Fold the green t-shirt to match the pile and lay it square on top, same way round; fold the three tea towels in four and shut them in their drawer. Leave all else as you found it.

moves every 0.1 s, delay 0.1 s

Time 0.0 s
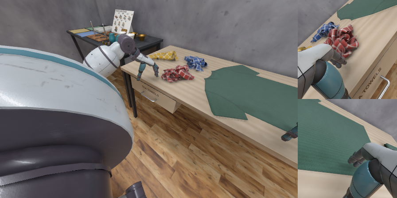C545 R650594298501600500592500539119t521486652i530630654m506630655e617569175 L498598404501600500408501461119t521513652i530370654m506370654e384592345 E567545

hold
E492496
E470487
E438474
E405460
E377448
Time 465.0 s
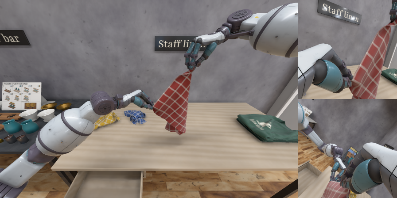C528 R553522371463593495408463489000t522551653i530565655m508563654e644510282 L502574368575565506477535409000t521445653i531434656m506440652e372606286 E500529

R520508497500513504500 L501486499507500508500
R519509497500513504500 L502486498507500508500
R518509497501512504500 L502485498507500508500
R518510497501512504500 L502486499507500508500m501509495
R518510497501513503500 L502486500508500507500
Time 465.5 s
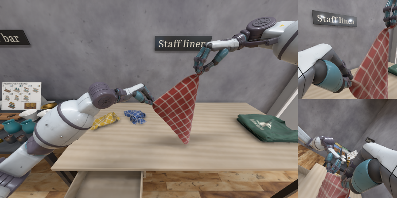C528 R563526370456590505411456510000t522551653i530565655m508563654e655516268 L502566368565574516472543414000t521445653i531434656m506440652e372599292 E500529

R517510497501513503500 L503485499508500507500
R516510496501513504500 L503484498507500508500
R515510496501513504500m499487493 L503485498507499508500
R514511496501512503500 L503485499507499508500
R513511497501512503500 L504485499507500507500
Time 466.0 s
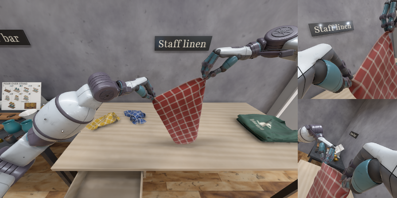C528 R571532369453587517419450530000t522551653i530565655m507562654e663524254 L503559367554580527466550420000t521444653i531434656m506440653e375592298 E500529

R513511497501513502500 L505484499507500507500
R512511496501513502500 L506484499507500508500e506482513
R511511496502513502500 L507484499507500508500e506480513
R511512496502513502500 L508484498507500508500
R511512497502513502500 L508485498507499507500
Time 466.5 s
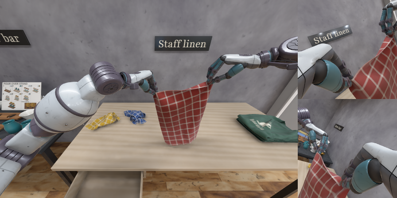C528 R578538368455584530430446547000t522551653i530565655m506561653e668531241 L506551368543582538459555427000t521444652i531434656m506440653e378583305 E500529

R509510497502511502500 L508486499506500506500
R507510497501509502500 L507488500505500506500
R504507498501508501500 L505490500504500505500
R503504499501506501500 L504493500503500503500
R501502499
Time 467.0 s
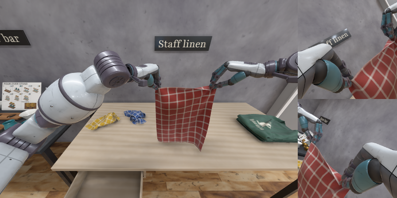C528 R582543367459582540441443557000t522551653i530565655m506561653e670536233 L509544367534582546454557432000t520444652i531434656m506440653e382577310 E500529

L500499500
hold
hold
hold
hold
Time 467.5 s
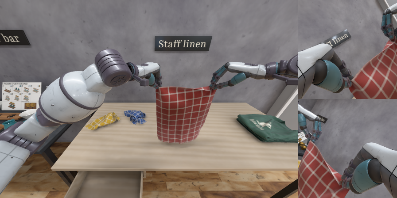C528 R582543367459582540442442558000t522551653i530565655m506561653e670536232 L510544367534582546453557432000t520444652i531434656m506440653e383577310 E500529

hold
hold
hold
hold
hold
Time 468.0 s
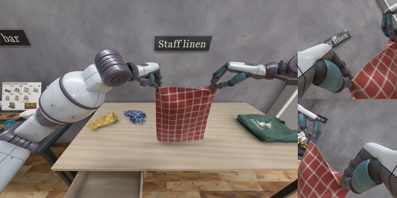C528 R582543367459582540442442558000t522551653i530565655m506561653e670536232 L510544367534582546453557432000t520444652i531434656m506440653e383577310 E500529

hold
hold
hold
hold
hold
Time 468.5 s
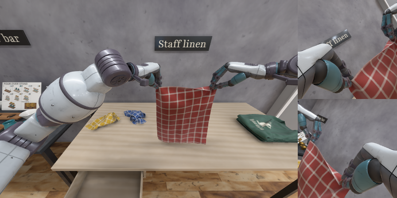C528 R582543367459582540442442558000t522551653i530565655m506561653e670536232 L510544367534582546453557432000t520444652i531434656m506440653e383577310 E500529

hold
hold
hold
hold
hold
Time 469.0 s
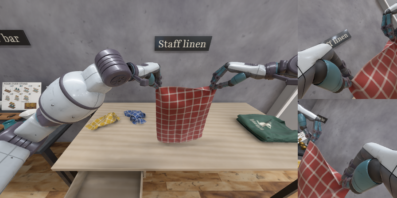C528 R582543367459582540442442558000t522551653i530565655m506561653e670536232 L510544367534582546453557432000t520444652i531434656m506440653e383577310 E500529

hold
hold
hold
hold
hold
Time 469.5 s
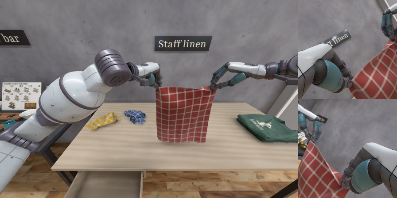C528 R582543367459582540442442558000t522551653i530565655m506561653e670536232 L510544367534582546453557432000t520444652i531434656m506440653e383577310 E500529

hold
hold
hold
hold
hold
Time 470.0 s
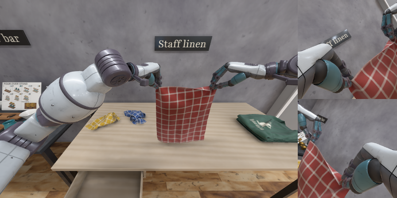C528 R582543367459582540442442558000t522551653i530565655m506561653e670536232 L510544367534582546453557432000t520444652i531434656m506440653e383577310 E500529

hold
hold
hold
hold
hold
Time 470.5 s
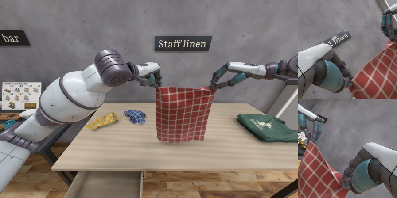C528 R582543367459582540442442558000t522551653i530565655m506561653e670536232 L510544367534582546453557432000t520444652i531434656m506440653e383577310 E500529

hold
hold
hold
R502503489 L500500489
R504507478 L501501477
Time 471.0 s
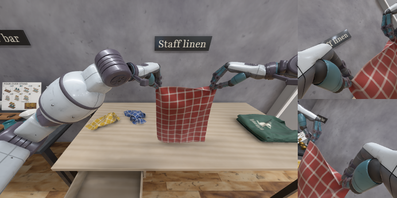C528 R582544367459582540442443558000t522551653i530565655m506561653e671537231 L510544367534582546454557432000t520444652i531434656m506440653e382577310 E500529

R506509468 L502502467501500501500
R507511464 L503504464
R507514468 L503507468e498501499
R506517476 L502509475e498501499
R504518486499500499500 L501511486500499501500e499503498
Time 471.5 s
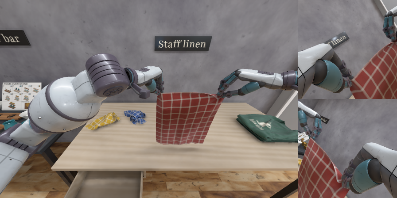C528 R586550351459582541442442558000t522551653i530565655m506561653e672549216 L510546351533582547453558433000t520443652i531434656m506442651e381578309 E500529

R502518495 L501512495
R501518508 L500514508
R500519520 L500518521
R500518530 L499519531
R500519534 L499519535
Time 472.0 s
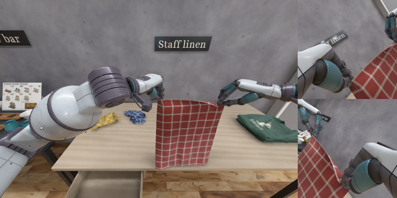C528 R586560354460582540442443558000t522551653i530565655m506561653e672547219 L511554354532582548453557433000t520443652i532434656m506442651e381584307 E500529

R501517534 L499518535
R501516531 L499517532
R501516529 L499515531e499506497
R501515530 L500515531
R501516530 L499515531
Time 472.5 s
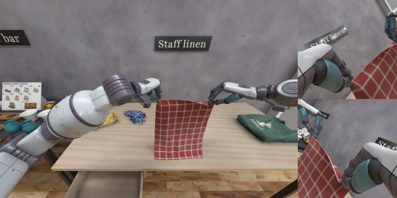C528 R586569371459582540442443558000t522551653i530565655m506561653e670540234 L511563371532582547453557433000t520443652i532434656m506442651e381588305 E500529

R501517530 L499516531
R501517529500502500500 L499517530
R501517528 L499517529
R501518527 L499518528
R501520527501502499500 L499520528e503505500
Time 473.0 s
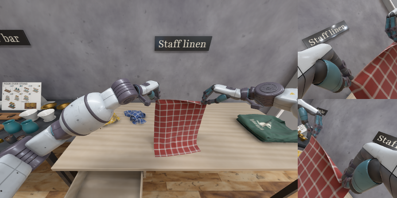C528 R587578386459582540442443559000t522551653i530565655m506561653e667539248 L511571387532582547453557433000t520443652i532435656m506442651e384592305 E500529

R500521526 L499521528
R500521526501502500500 L499520528
R501521526 L499521527
R501521525500502500500 L499521527
R501521525 L499521527
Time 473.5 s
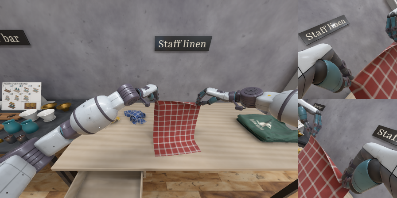C528 R587589401460582541444443560000t522551653i530565655m506561653e662543261 L511583401532582547453557433000t520443652i532434656m506442651e387595306 E500529

R501522525500502499500 L498521527
R500522525 L498522527
R500521525501502500500 L499522528e507502504
R501521525 L499522528e508500504
R501522525 L499521527e509502504
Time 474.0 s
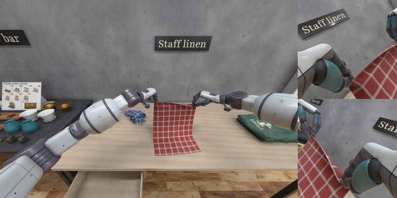C528 R586600414461582542445443561000t522551653i530565655m506561653e656550273 L511594416532582547453557433000t520443652i532434656m506442651e392597307 E500529

R501521526 L498520527
R501524525 L498523527
R501521526 L498521527
R501522525500501499500 L499523527
R501522525 L499521527
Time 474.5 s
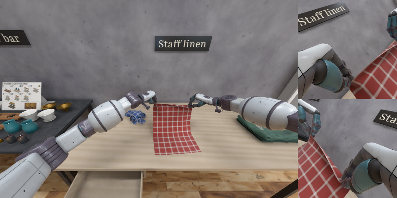C528 R587612428461582542445443561000t522551653i530565655m506561653e647559285 L511606430532582547453557433000t520443652i532434656m506442651e398598311 E500529

R501521524e480512523 L498521527
R501522524 L498521527
R500521525 L498521527
R500522525 L499522527
R501522525 L498521527
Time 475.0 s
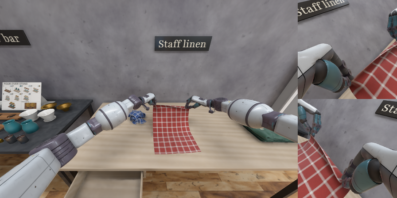C528 R587623441461582542445443561000t522551653i530565655m506561653e635567298 L510618444532582547453557433000t520443652i532435656m506442651e407596315 E500529

R501521525 L499521527
R501521524 L498522526500500500500
R500519522 L498518524
R500516520 L497516521e516480513
R501512515 L497512516e514482511
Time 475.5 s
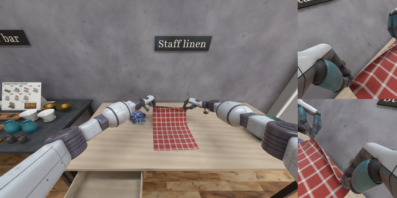C528 R587634454461582542445443561000t522551653i530565655m506561653e614576311 L511629457533582547453557433000t520443652i532435656m506442651e417588322 E500529

R501509510 L496507512
L498503506
hold
L498499501
R501500500
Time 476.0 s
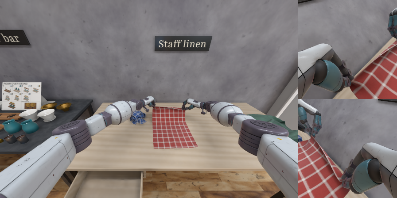C528 R587637458461582542445443561000t522551653i530565655m506561653e607578315 L510632461532582547453557433000t520443652i532435656m506442652e420585324 E500529

hold
hold
E495507
E481525
E467544
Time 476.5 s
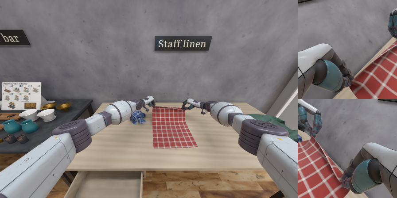C529 R584637459461582542445443561000t522551653i530565655m506561653e606578317 L508632461532582548454557432000t520443652i532435656m506442652e419585323 E499529

E464548
hold
hold
hold
hold
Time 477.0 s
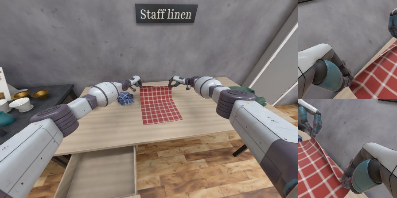C539 R552633469456582536437443553000t522551653i530565655m506561653e592574332 L476628462525582552463557427000t520442652i532434656m506442651e407581313 E492540

hold
hold
hold
hold
hold
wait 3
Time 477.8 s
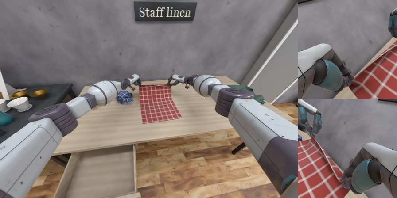C540 R551633470456582536437443552000t522551653i530565655m506561653e592574332 L476628462525582552464557427000t520441651i532434656m506442652e407581313 E491540

hold
hold
hold
R502499497 L499500495
R503498492 L500499489
R504497486 L502498482
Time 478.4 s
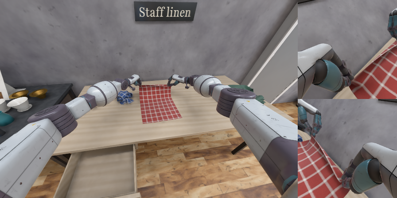C540 R552633468456582536437443553000t522551653i530565655m506561653e597573330 L476628460525582551463557427000t520441651i532434656m506442652e405583311 E491540

R504496482 L503496477
R505497479 L503498473
R504497477 L502499472
R504498476500499500500 L503499471
R505499475 L503499472
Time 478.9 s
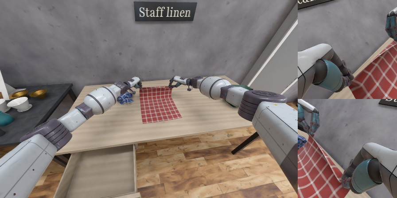C540 R553632457456582536436443552000t522551653i530565655m506561653e616570321 L478627446525582552464557426000t520441651i532433656m506442652e397597300 E491540

R505500475 L504500471e486517481
R505501474 L503502472e486516481
R505502473 L504504471
R505504473 L503505472
R505504473 L504504472
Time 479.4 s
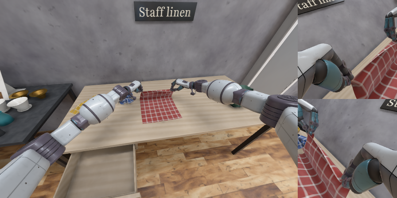C540 R556633444456582536436443552000t522551653i530565655m506561653e630569311 L480628431525582552464557427000t520440651i532433656m506442652e391607290 E491540

R505504473 L504506472
R505505473 L503507472
R505506473 L504507472
R505506474 L504507472
R505506474500501500500 L504508473500500499500
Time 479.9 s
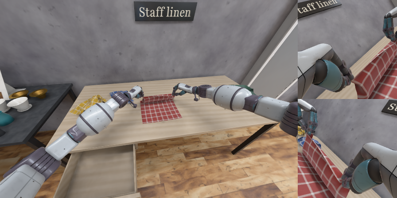C540 R558636430456582536436443552000t522551653i530565655m506561653e641569301 L483632415525582552464557427000t520439651i533433656m506442652e388616279 E491540

R505505475 L504508473501499500500
R505507474500501501500 L503510473
R505507475501501501500 L504510473500499500500
R505508475 L504510474500499500500e499515478
R505508476500501500500 L504512474500498500500e500516477
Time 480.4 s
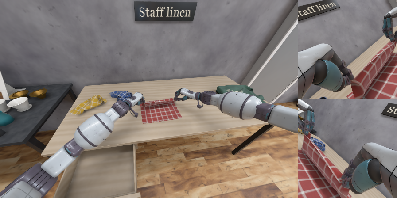C540 R560640417456581538438442553000t522551653i530565655m506561653e649571290 L485637401525581553465558427000t520439651i533433656m506441652e388626267 E491540

R505508476500501501500 L504513474
R505510475500501501500 L504514474501499500500
R505510475501502501500 L504512475501499500500
R504510475501503501500 L504513475501498499500
R505512475501503501500 L504515475502497499500
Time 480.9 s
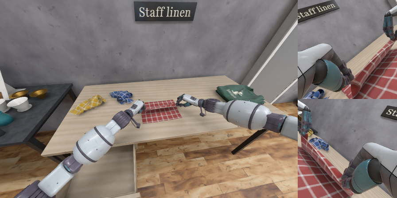C540 R563646404456580540441441554000t522551653i530565655m506561653e654575279 L488644387524580555468560426000t520438650i533433656m506441652e390635254 E491540

R505512476501503501500 L504516475
R504513477501504501500 L505517476501498500500
R504513480501504501500 L502516480501498500500
R503512483 L502515483t506471484
R502509488501501500500 L501511488
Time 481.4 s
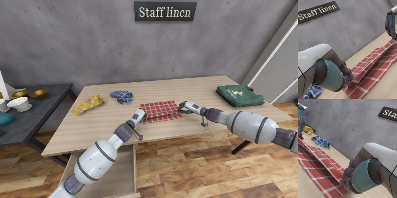C540 R565653394457579544445439556000t522551653i530565655m506561653e658582268 L489652376522579557471562427000t520437650i533433656m506441652e395644239 E491540

R502507492 L501509493
R501504495500501500500 L500505496500500500500
hold
hold
L499501500
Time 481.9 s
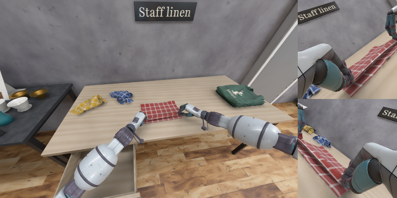C540 R565655391457579545445438557000t522551653i530565655m506561653e658584265 L490655374522579558471562427000t520437650i533432656m506441652e396645236 E491540

hold
hold
hold
hold
L499500501
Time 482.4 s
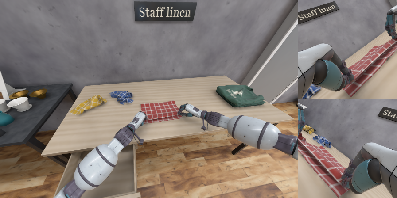C540 R565655391457579545445438557000t522551653i530565655m506561653e658584265 L490655374522579558471562427000t520436650i533432656m506441652e396646236 E491540

hold
hold
hold
hold
hold
hold
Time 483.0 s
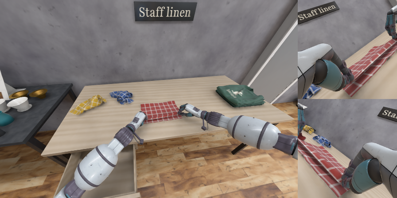C540 R565655391457579545445438557000t522551653i530565655m506561653e658584265 L490655374522579558471562427000t520436650i533432656m505441652e396645236 E491540

R500498501t504536483i498474488m501490495 L500500501t506476487i495530486m501507496
Rt502524490i499483492m500495497 L500499501t504488494i496522491m501503499
R500498501t500504498i499498498m499504500 L499499502t502508501i498505497m500495501e497498503
R499497501t499500500i499501499m499504501 L499499502t501512503i496503498m500495502e497497503
Rt499495500i498503499m500508501 L500499502t500518504i494499498m500492502e498498503
Rt500497500i499500499m500504501 Lt500519506i495503498m500493503
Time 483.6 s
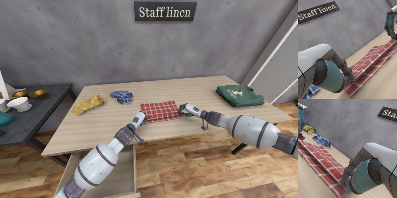C540 R565654392457579545445438557000t521550653i530568655m506566655e658584265 L490654374522579558471562427000t522438649i533430656m506440652e396645237 E491540

R499499500t500494500i499503499m500506500 L501499501t500524506i496502497m500490503
R498498501t500498500i499502500m500502500 L501498502t500522505i497504497m500492503
R498498501t500496500i500505500m500503500 L501498501t500507500i500497499m500494500
Rt500494500i501507500m500505500 L500499501i501493501m500493500
Rt500491500i501509500m500509500 Lt500502499i502490502m500490500
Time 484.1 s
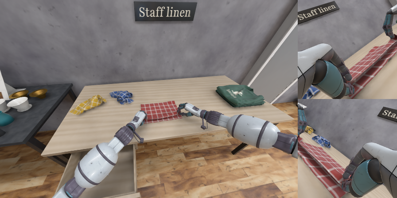C540 R564653392458579545445438557008t521544653i529572654m506572655e658584266 L490654375522579557471562427012t522462654i528430653m506429654e396645238 E491540

Rt500489500i500510501m500510500 Lt500506499i501489501m500489500
Rm500508500 L501500500t500507499i501491500m500491500
Ri500504500 Li500495500m500495500
Lt500502500
hold
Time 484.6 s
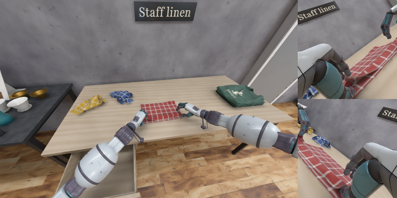C540 R564653392458579545445438557031t521532653i530583655m506584655e658584266 L490654375522579557471562427031t521468653i530416655m506416654e396645238 E491540

hold
R503500497 L498500495
R507499492 L496500490
R511498487 L494499485
R513497485 L494496482
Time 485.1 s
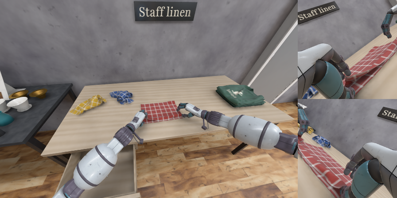C540 R566653390458579545445438557032t521532653i530584655m506584655e660582262 L489654372522579557471562427032t521468653i530416655m506416654e394645235 E491540

R514496484 L493496480
R515495484 L492495481
R513492484 L492493481
R513489485 L492491482
R511484486 L492488483
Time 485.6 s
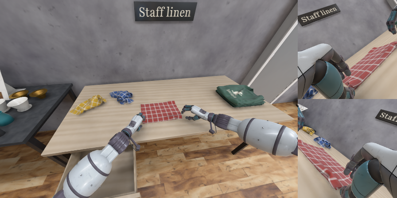C540 R574650381458579545446438557032t521532653i530584655m506584655e664576254 L485650362522579558471562427032t521468653i530416655m506416654e389644226 E491540

R511482487e510473491 L492485484e486493491
R509481489e509473493 L493484486e487492494
R507482491 L494486489e489494496
R504486493 L496489492e492495498
R503489496 L498492495e495497499
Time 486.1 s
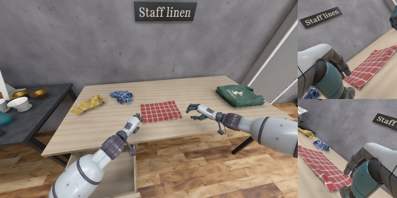C540 R579640375458579545446438557032t521532653i530584655m506584655e669564250 L481643354522579558471562427032t521468653i530416655m506416654e383640223 E491540

R502494498 L499495498e497498500
Le499499500
R500500500
hold
E502502
E518514
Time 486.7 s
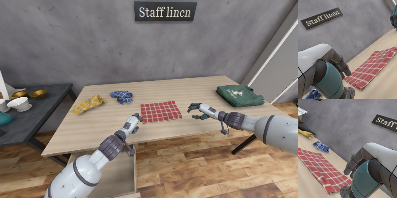C540 R580638375458579545446438557032t521532653i530584655m506584655e669562250 L481641353522579558471562427032t521468653i530416655m506416654e382640223 E491540

E545533
E570550
E576554
E558541
hold
